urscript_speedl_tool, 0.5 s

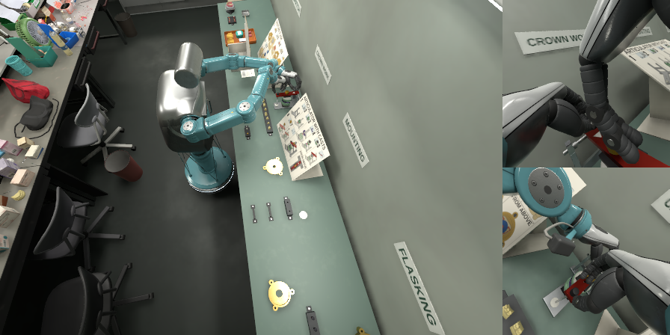R 143 1012 1061, 1 100 2, 90 -2 44, 35, tips 15 22 124, 24 72 125, 7 72 125. L 260 1021 1078, 39 75 -54, -81 56 18, 6, tips 15 -38 124, 21 -59 126, 4 -58 126. Base. Camera 1168, -3 90 44, 100 3 0

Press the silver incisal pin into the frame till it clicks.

speedl(in_tool([-0.140, -0.045, -0.082, 0.02, -0.03, 0.12]), a=5) # right
rq_move(123) # right
set_thumb([0.000, -0.003, 0.000]) # right
set_index([-0.002, 0.003, 0.000]) # right
set_middle([0.000, 0.005, 0.002]) # right
speedl(in_tool([0.005, -0.013, -0.059, -0.19, -0.16, -0.07]), a=5) # left
rq_move(122) # left
set_thumb([0.000, 0.018, -0.002]) # left
set_index([0.000, -0.018, -0.002]) # left
set_middle([0.000, -0.015, -0.003]) # left
set_base([0.000, 0.000, 0.000])
